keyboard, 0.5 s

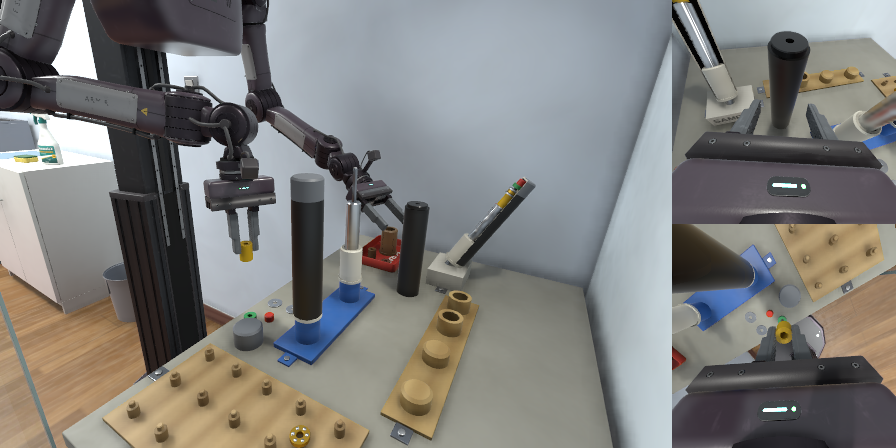R -157 246 555, 5 99 -9, -85 -1 -53, 21. L 145 263 757, 57 50 -66, -76 0 -65, 66. Base. Camera 420, 1 34 94, 100 -3 0

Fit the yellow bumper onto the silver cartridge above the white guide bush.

R> d44 r92 w55 k4 q5 l3 x21
